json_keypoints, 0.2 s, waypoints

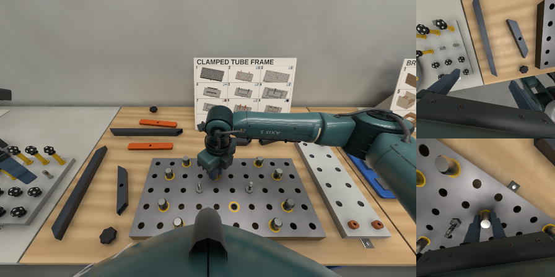R 401 -24 904, 0 1 -100, 70 -71 -1, 23. L 320 431 1054, 0 0 -100, -44 -90 0, 110. Base. Head 0 45. Camera 110 0 1351, 71 0 -71, 0 -100 0
{"right": {"points": [401.0, -25.2, 1024.4, 386.0, -9.1, 904.6, 416.0, -39.6, 904.3]}, "left": {"points": [319.6, 431.5, 1173.7, 291.2, 372.7, 1053.9, 347.8, 489.8, 1053.5]}, "base": [0.0, 0.0, 0.000], "head": [0.000, 0.785]}

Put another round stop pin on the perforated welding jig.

{"right": {"points": [401.2, -25.3, 1023.5, 379.3, -2.3, 903.8, 422.7, -46.4, 903.3]}, "left": {"points": [319.7, 431.4, 1173.9, 291.3, 372.6, 1054.1, 347.8, 489.6, 1053.7]}, "head": [-0.002, 0.785]}
